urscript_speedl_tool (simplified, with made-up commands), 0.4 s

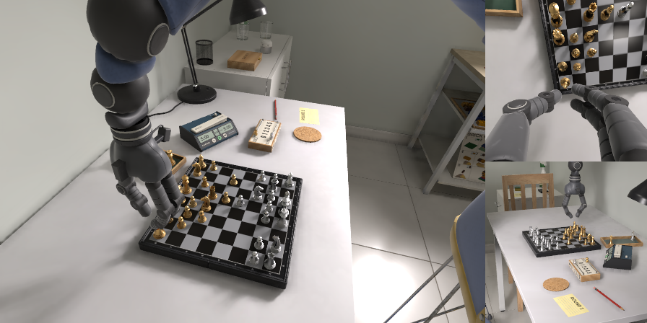R -163 430 376, 1 100 0, 90 -1 -44, 16, tips 0 -20 177, 15 19 178, -15 19 178. Camera 532, 2 62 79, 100 -4 0

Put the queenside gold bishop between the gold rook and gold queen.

speedl(in_tool([-0.003, -0.003, 0.013, 0.01, 0.01, 0.00]), a=5)
rq_move(223)
set_thumb([0.000, -0.007, 0.000])
set_index([0.000, 0.005, 0.000])
set_middle([0.000, 0.003, 0.000])
